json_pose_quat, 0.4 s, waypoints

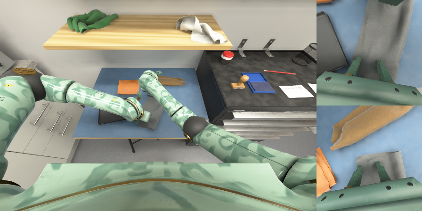R 557 22 837, 37 -10 -92, -30 -95 -1, 40. L 389 82 837, 30 -11 -95, -35 -94 0, 46. Base. Head 0 58. Camera 126 -1 1381, 53 0 -85, 0 -100 0
{"right": {"position": [0.557, 0.022, 0.837], "rotation": [0.024, 0.969, -0.149, 0.194], "gripper": 0.040}, "left": {"position": [0.389, 0.082, 0.837], "rotation": [0.029, 0.971, -0.177, 0.158], "gripper": 0.046}, "base": [0.000, 0.000, 0.000], "head": [-0.001, 1.013]}

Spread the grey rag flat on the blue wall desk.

{"right": {"position": [0.559, 0.027, 0.834], "rotation": [0.024, 0.970, -0.148, 0.193], "gripper": 0.045}, "left": {"position": [0.392, 0.088, 0.833], "rotation": [0.030, 0.972, -0.177, 0.154], "gripper": 0.052}}
